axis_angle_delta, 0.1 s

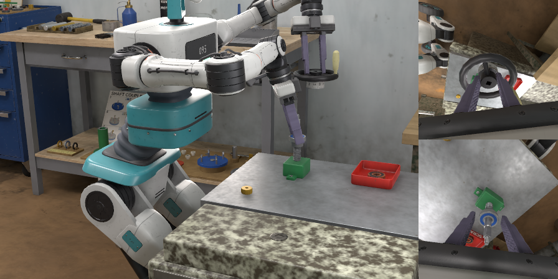R 425 17 114, 25 12 -96, -44 90 0, 62. L 407 262 250, 17 -33 -93, 89 45 0, 38. Base. Camera 901 -1628 648, -39 87 -30, 91 41 -2

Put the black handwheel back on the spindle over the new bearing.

right position: 0.0 0.0 0.1; rotation: 0.90 -0.43 0.05 0.1; gripper: 6.2
left position: -0.1 -0.1 0.5; rotation: -0.69 -0.72 0.02 0.5; gripper: 0.0
base: 0.0 0.0 0.0
